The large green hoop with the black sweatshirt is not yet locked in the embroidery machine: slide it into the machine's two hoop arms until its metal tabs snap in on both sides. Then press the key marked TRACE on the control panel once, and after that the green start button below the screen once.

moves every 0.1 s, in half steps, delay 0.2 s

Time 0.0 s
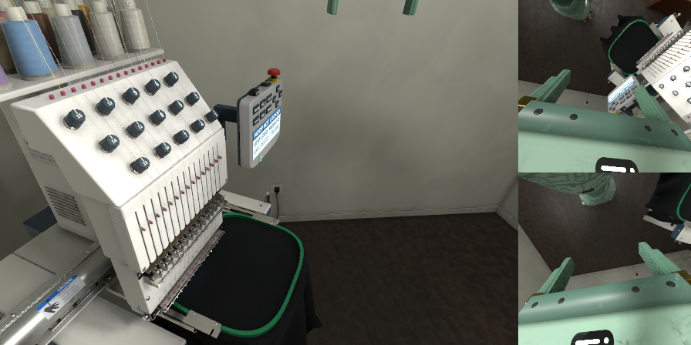C534 R654516379499600500400499490110e722484371 L545512377500600500400500491110e611486363

hold
L498514496500502500500
L496536494500504500496
L492564490500508500500
L485588487500510500489
L483604485500510500500
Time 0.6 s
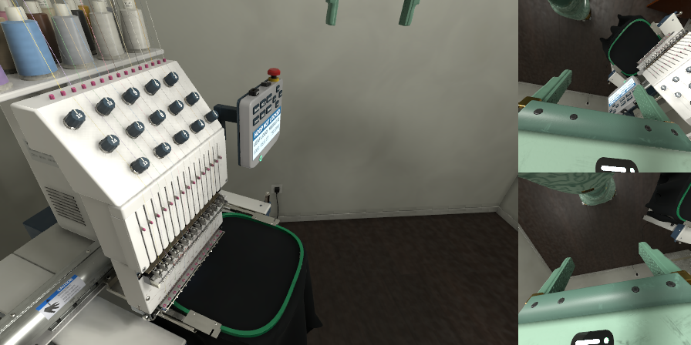C534 R654516379499600500400499490110e722484371 L544523375500600500400500495096e612489367

L483608485500512500490e502546538
L483606483500512500500e498544534
L483606483500512502490e492548534
L483606483498512502500e488552535
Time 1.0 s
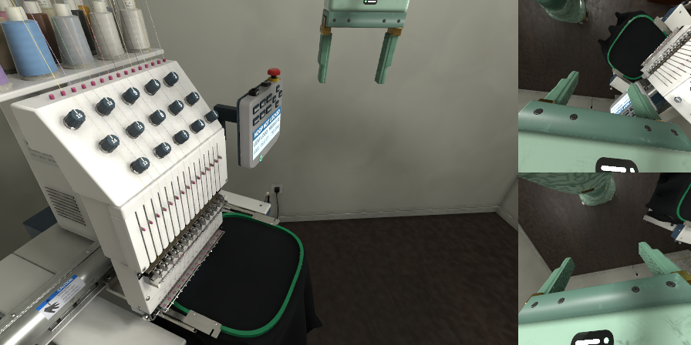C534 R654516379499600500400499490110e722484371 L540546372501600501400501503075e612499375

L483606483498512500489e483552531
L483606485500512500500e479554529
L483606485500512500490e477556527
L483606483500512502500e475556523
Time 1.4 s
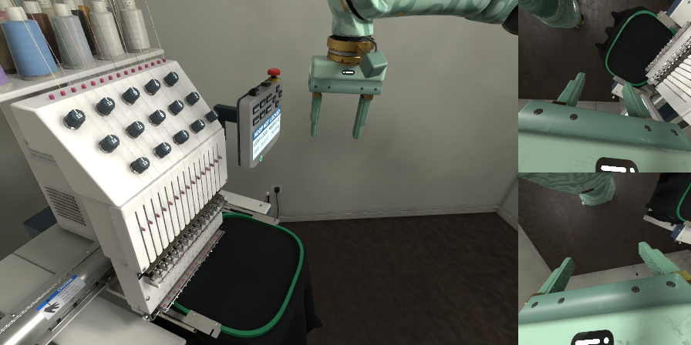C534 R654516379499600500400499490110e722484371 L537566369500600500401500512064e608510382

L485606483500512502490
R502498498 L485606483500512500500
L483606485500510500500
L483606485500512500500
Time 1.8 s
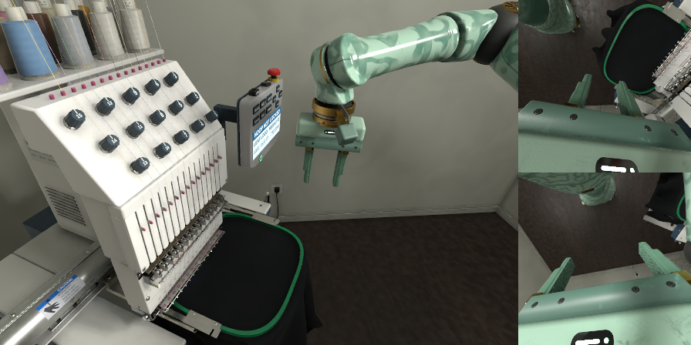C534 R654515379499600500400499490110e722484371 L533593365500600500402501521044e602523386

L483606485500512502500
L483606483500512502500e468570501
L483606483502512500497
L483606485502512500500
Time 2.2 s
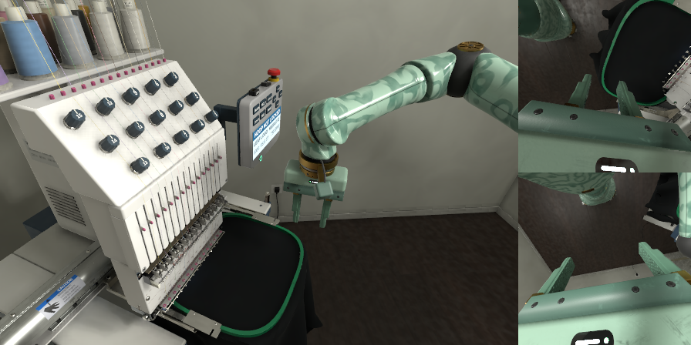C534 R654515379499600500400499490110e722484371 L530613362500600499404500529044e595539388

L483608485500512502500
L487590487500510502500
L492566490500508500500
L496538494
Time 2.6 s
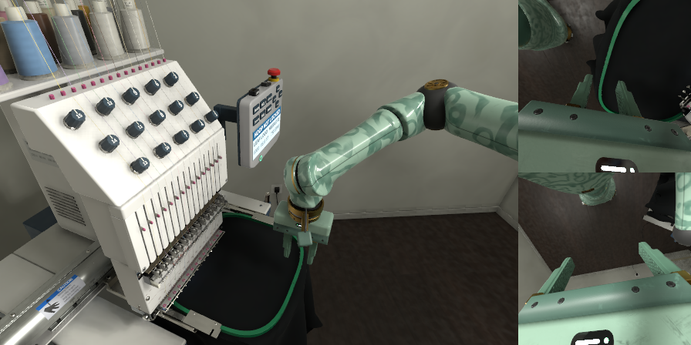C534 R654515379499600500400499490110e722484371 L526635359500600500407500536041e589555386

L500514498
hold
hold
hold
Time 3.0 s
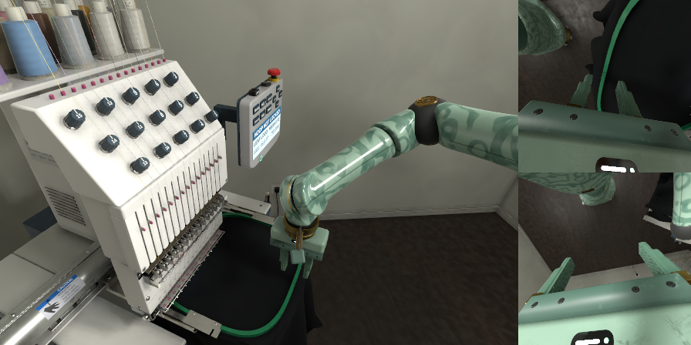C534 R654515379499600500400499490110e722484371 L526640358500600500408500538041e588559385

hold
L500522500
L500544500e494528492
L498552500
L498548500
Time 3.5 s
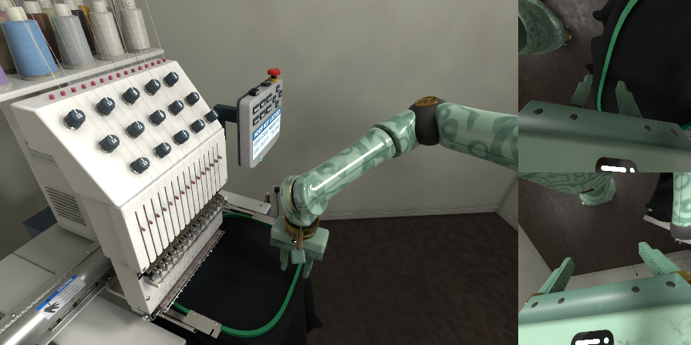C534 R654515379499600500400499490110e722484371 L526645358500600500408500538041e587562384

L500538498
L502526498
L502514500
hold
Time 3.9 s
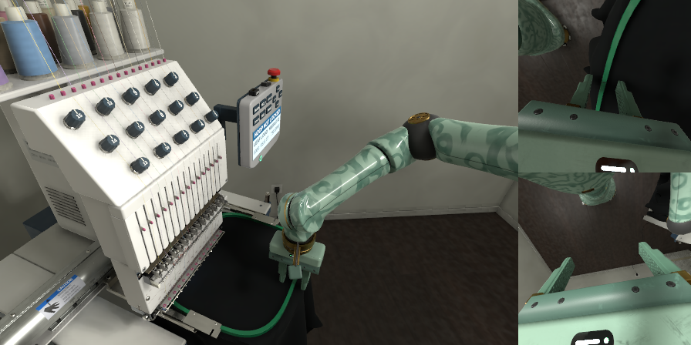C534 R654515379499600500400499490110e722484371 L525654358500600500408500538041e587568383

hold
L500498500500500500460
hold
hold
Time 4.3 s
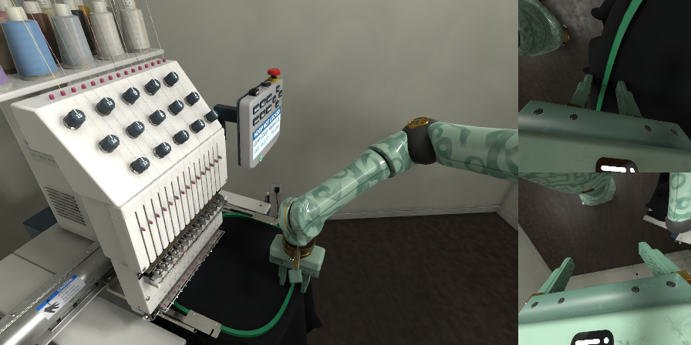C534 R654515379499600500400499490110e722484371 L525654359500600500408500538024e587569382

hold
hold
hold
hold
L508500496
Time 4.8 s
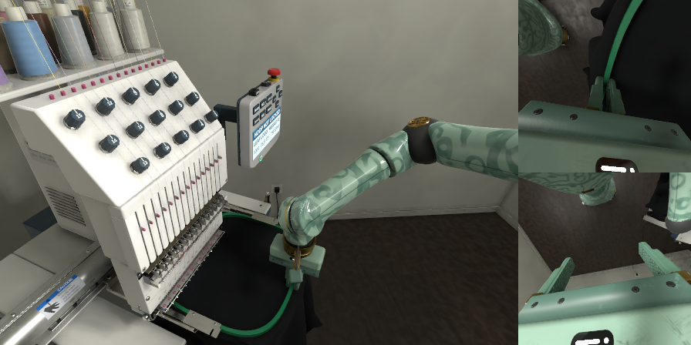C534 R654515379499600500400499490110e722484371 L525654359500600500408500538008e587569382

L516502493
L524502491
L532502489500500498500
L530502489
L524502491
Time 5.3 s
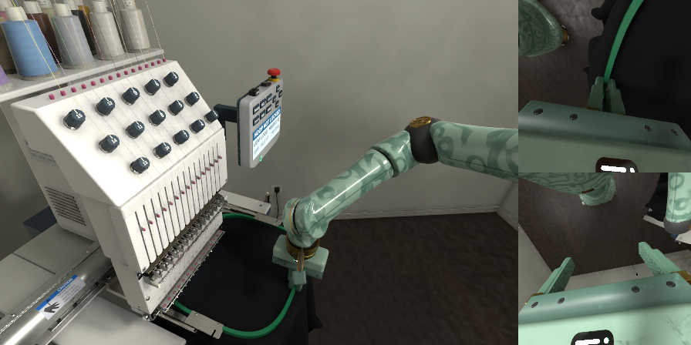C534 R654515379500600500400500490110e722484371 L528654357499600500408499539008e590568383

hold
hold
hold
hold
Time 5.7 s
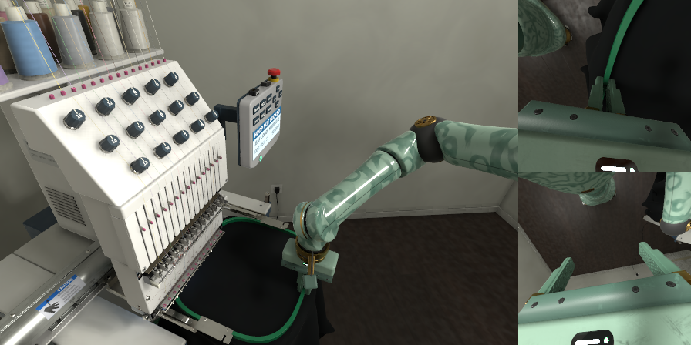C534 R654515379499600500400499490110e722484371 L532655356500600500408500538008e592569384

hold
hold
L500496498
hold
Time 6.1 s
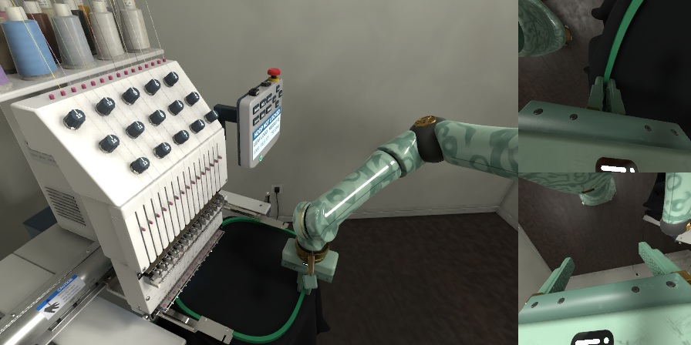C534 R654515379499600500400499490110e722484371 L532655356500600500408500538008e591569384

hold
hold
hold
L490496504
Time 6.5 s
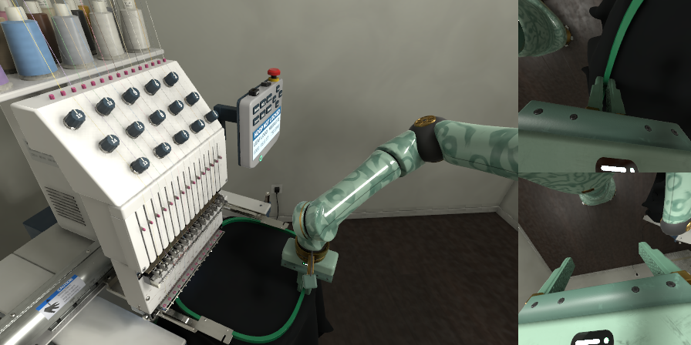C534 R654515379499600500400499490110e722484371 L532654356500600500408500539008e591568384

L476496509
L465496516
L457498518
L455498520
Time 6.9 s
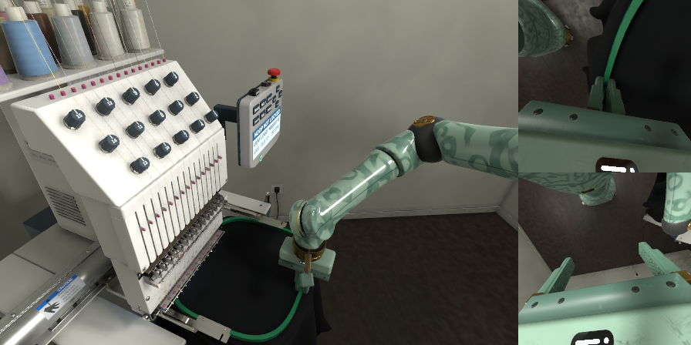C534 R654515379499600500400499490110e722484371 L529654357500600500408500539008e588569383

L439494527
L441500525
L445498523
L457496518
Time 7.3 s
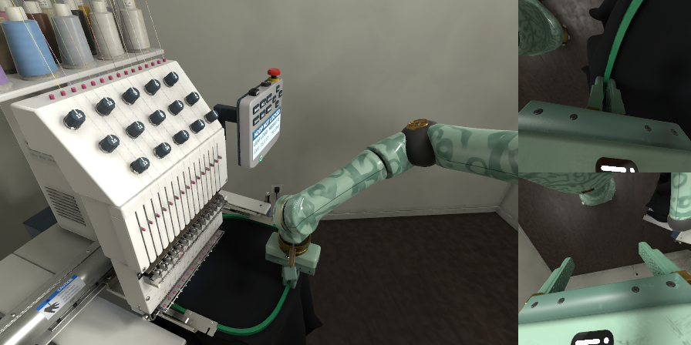C534 R654515379499600500400499490110e722484371 L520654361501600500408501538008e582570380

L465496516
L471496513
L478496511
L486496507
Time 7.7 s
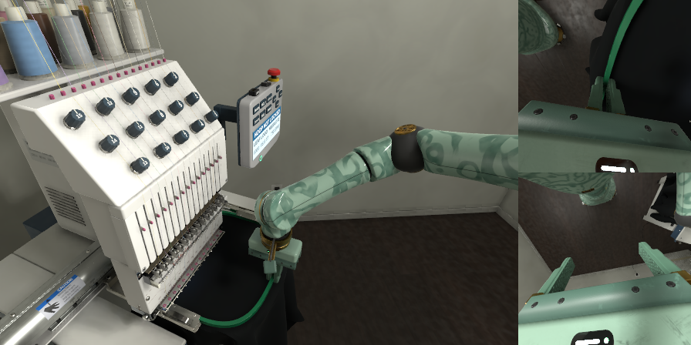C534 R654515379499600500400499490110e722484371 L512654364500600500408500538008e577571377

hold
hold
hold
hold
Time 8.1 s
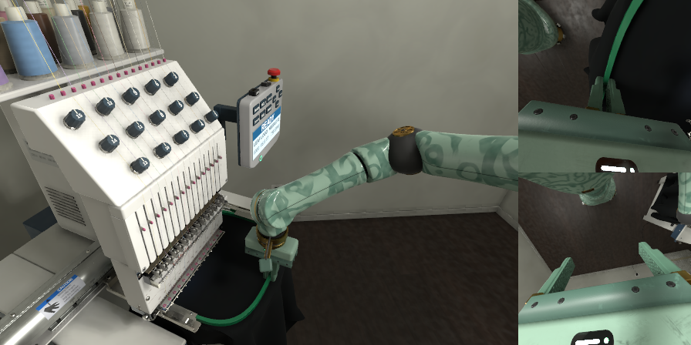C534 R655515379499600500400499490110e722484371 L512654364501600500408501538008e577571377

hold
hold
L492496504e498490504
L498496502
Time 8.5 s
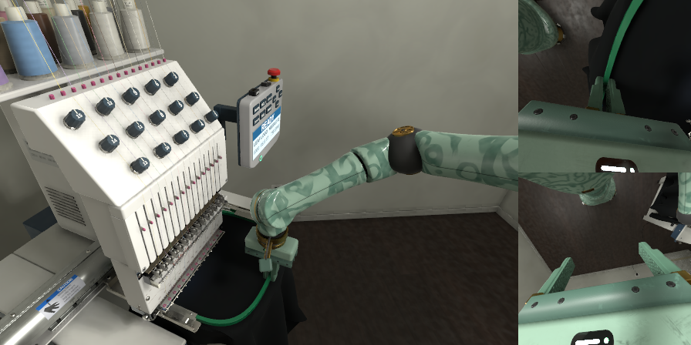C534 R655515379499600500400499490110e722484371 L512654364501600500408501538008e577571377

L502496500
L506496498
hold
R504500498
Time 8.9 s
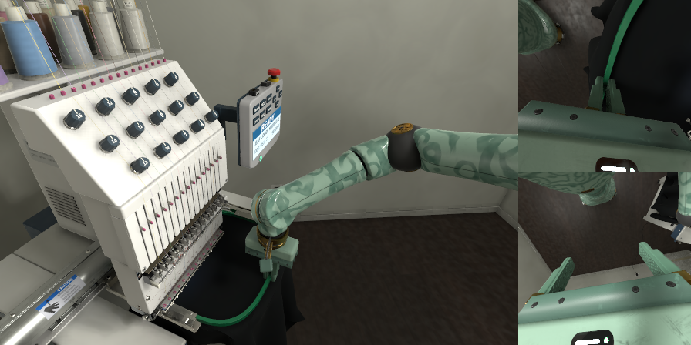C534 R653515379500600500400500490110e722484371 L512654364500600500408500538008e577570378

hold
hold
hold
hold
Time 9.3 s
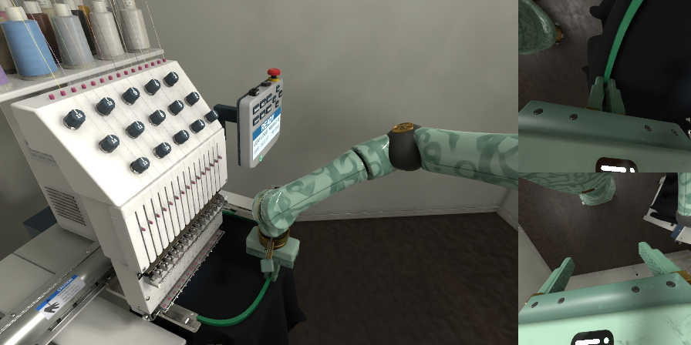C534 R654516379500600500400500490110e722484371 L512654364500600500408500538008e578570378

hold
hold
hold
hold
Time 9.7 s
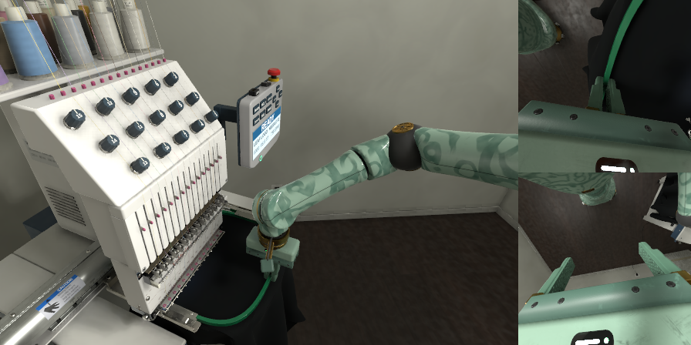C534 R654516379500600500400500490110e722484371 L512654364500600500408500538008e578570378

hold
hold
hold
hold
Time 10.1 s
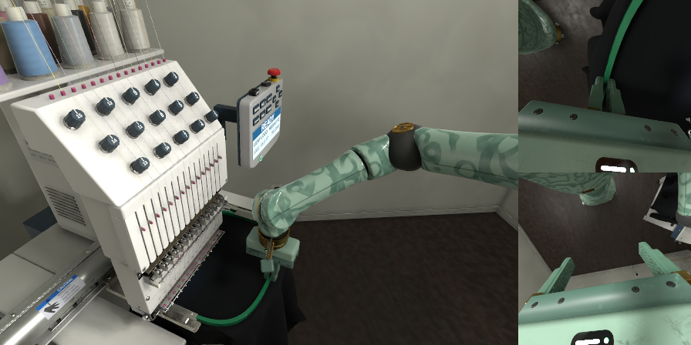C534 R654516379500600500400500490110e722484371 L512654364500600500408500538008e578570378

hold
hold
hold
hold
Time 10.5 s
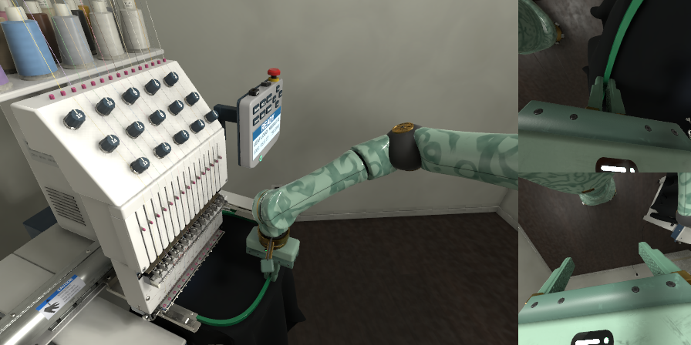C534 R654516379500600500400500490110e722484371 L512654364500600500408500538008e578570378

hold
hold
hold
hold
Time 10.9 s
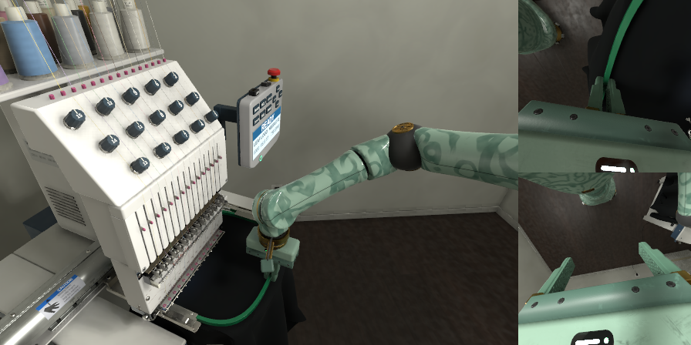C534 R654516379500600500400500490110e722484371 L512654364500600500408500538008e578570378

hold
hold
hold
hold
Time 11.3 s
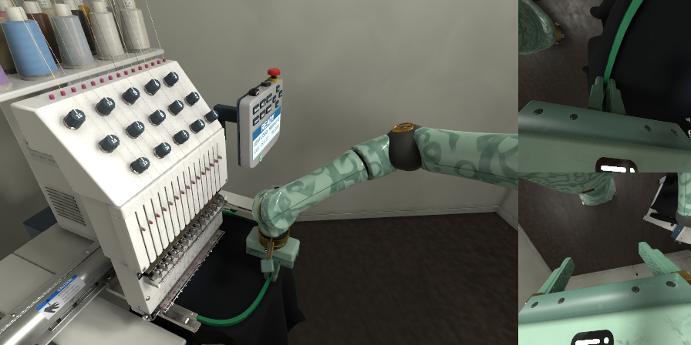C534 R654516379500600500400500490110e722484371 L512654364500600500408500538008e578570378

hold
hold
hold
hold
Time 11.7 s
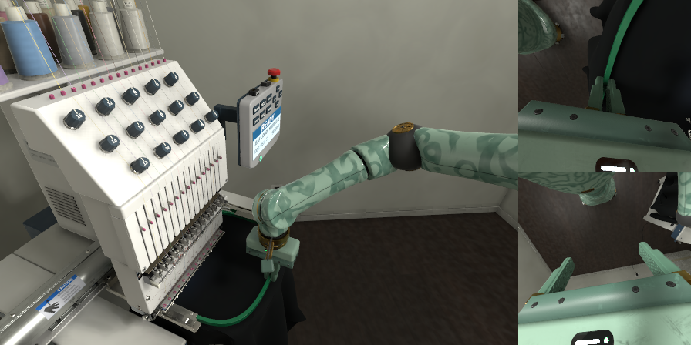C534 R654516379500600500400500490110e722484371 L512654364500600500408500538008e578570378

hold
hold
hold
hold
